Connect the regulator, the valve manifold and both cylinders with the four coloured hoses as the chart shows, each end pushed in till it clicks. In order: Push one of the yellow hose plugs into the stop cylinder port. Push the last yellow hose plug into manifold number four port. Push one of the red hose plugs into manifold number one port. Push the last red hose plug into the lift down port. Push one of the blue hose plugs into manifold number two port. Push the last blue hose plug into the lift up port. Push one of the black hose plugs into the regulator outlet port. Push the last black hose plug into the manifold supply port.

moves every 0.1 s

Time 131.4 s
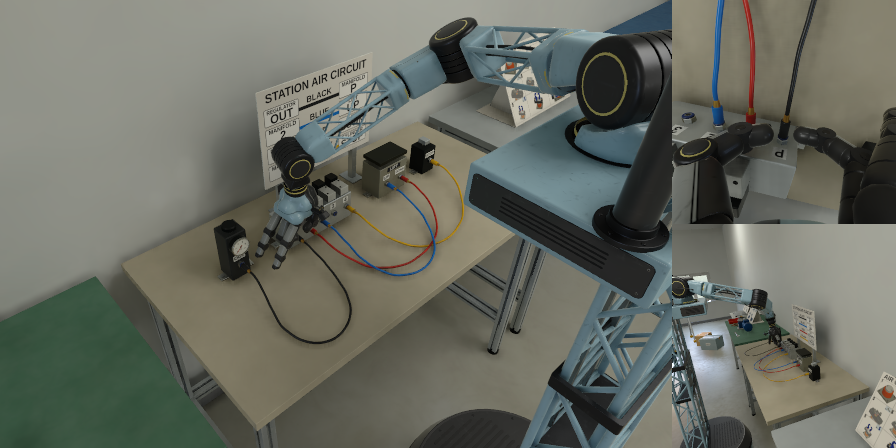C539 R476733528502599516433513427024t500475657i530623658m500522660r470626656e572613548

R507458492499500500500r500499501e512477510
R510451490499500501500i500501499e516471512
R513447486498500502500e521470513
R516447484497500502500e523472512
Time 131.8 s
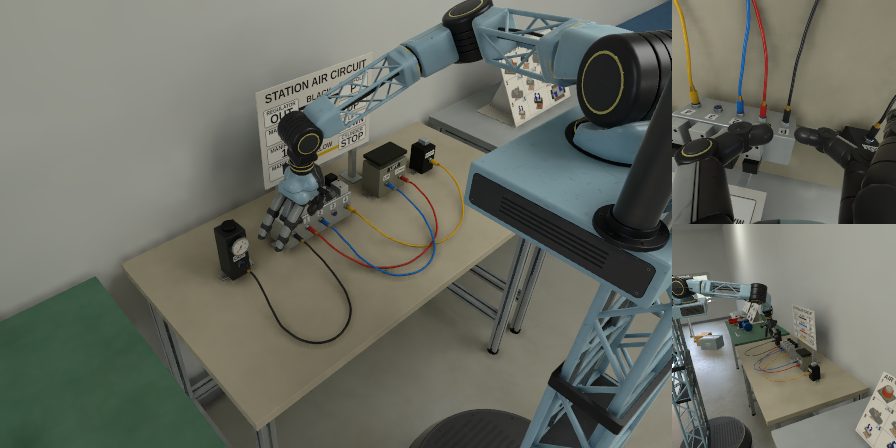C539 R480713524500599515433511427024t500475658i530624657m500522660r470625657e579603553

R518447481496500502500e525473511
R520449479496501502500e526474510
R523453476496501502500e524476508
R524456475496500502500e525480507
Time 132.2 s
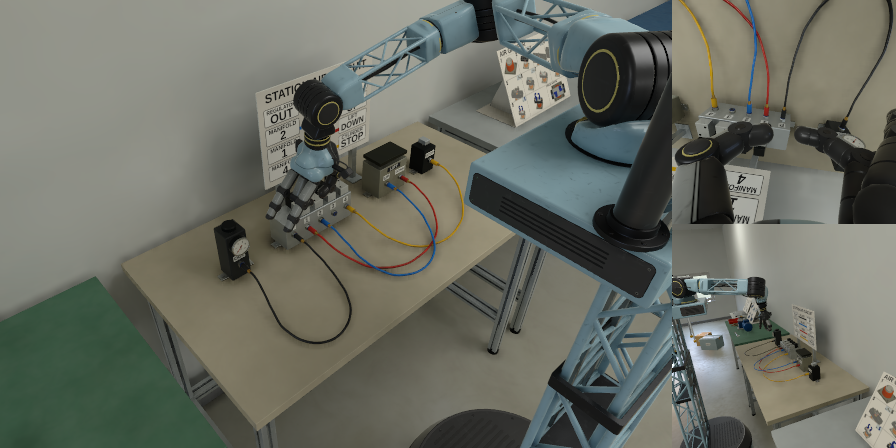C539 R489694514496599510432504427024t500475658i530624657m500522660r470625657e589592557

R523462475496500501500e523482506
R522468477497500501500e518484504
R519476479498500501500e514487503
R517481481498500500500e511492502
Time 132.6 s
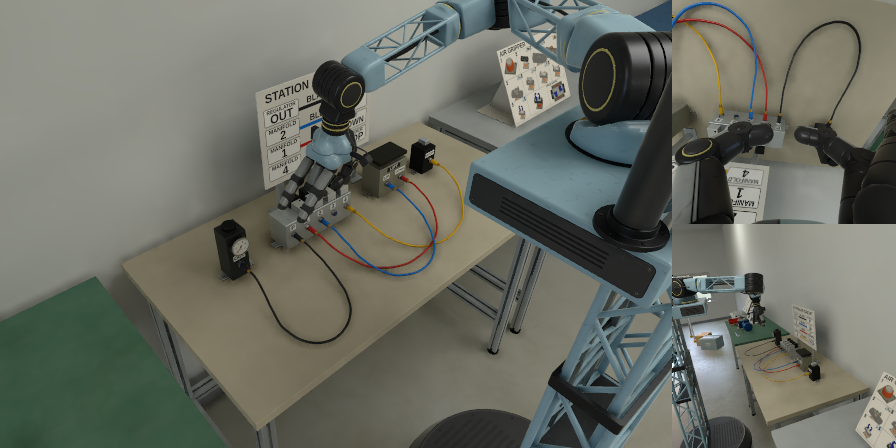C539 R496682506493599507432501426024t500475658i530624657m500522660r470625657e597586559

R513486485
R510490489
R505495493
R502498497
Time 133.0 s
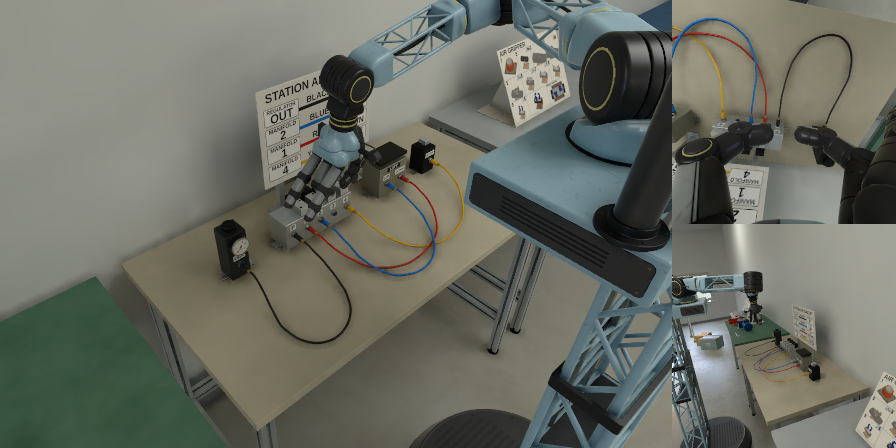C539 R500678501493600506432500426024t500475658i530624657m500522660r470625657e599583559

hold
R500500501500500500500
hold
hold
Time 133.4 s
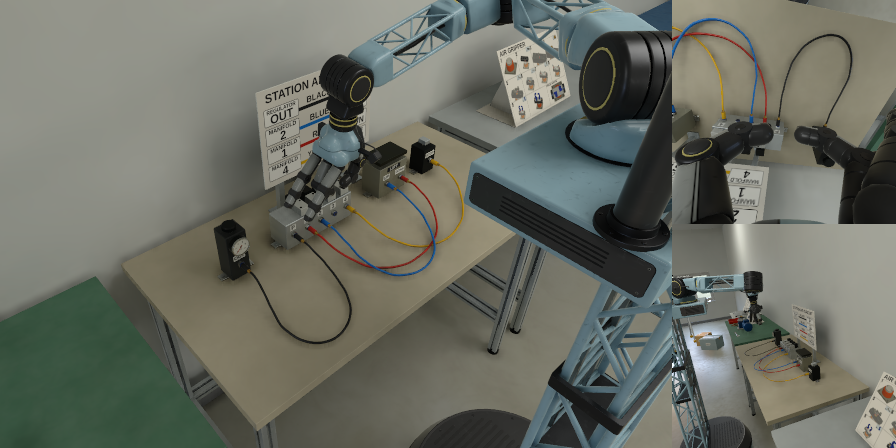C539 R500678501493600506432500426024t500475658i530624657m500522660r470625657e599583559

hold
hold
hold
hold
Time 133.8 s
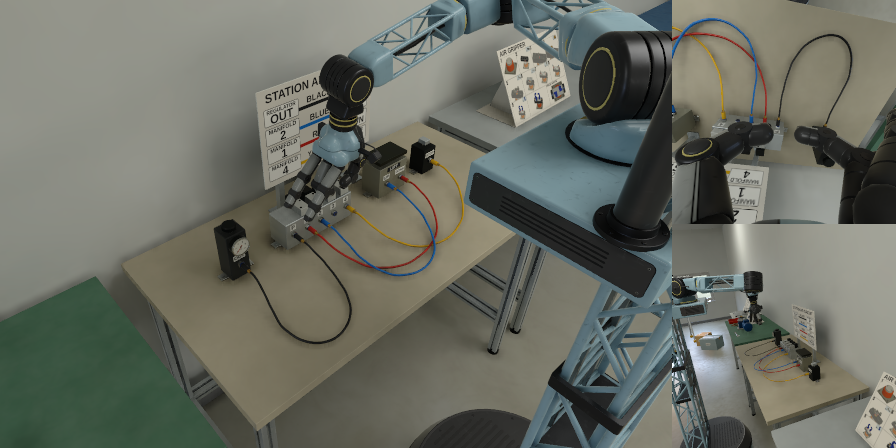C539 R500678501493600506432500426024t500475658i530624657m500522660r470625657e599583559

done
